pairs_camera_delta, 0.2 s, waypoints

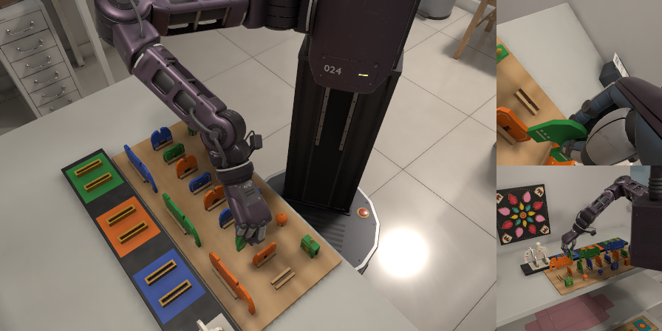R 2 126 700, -16 75 64, 63 58 -52, 2, tips 13 30 104, 21 44 106, 5 45 105, -8 33 50, -18 33 45. Base. Camera 1536, -1 -62 -79

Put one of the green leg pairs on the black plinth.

position x=-51 y=-29 z=+12 rotation rx=+0.5 ry=+0.1 rz=-0.1 grip=-2 thumb thumb_x=+1 thumb_y=+9 thumb_z=-3 index index_x=-2 index_y=-5 index_z=-2 middle middle_x=+0 middle_y=-3 middle_z=-2 ring ring_x=+0 ring_y=+1 ring_z=-2 little little_x=+0 little_y=+1 little_z=-1 | base forward=+0 left=+0 turn_left=+0.0
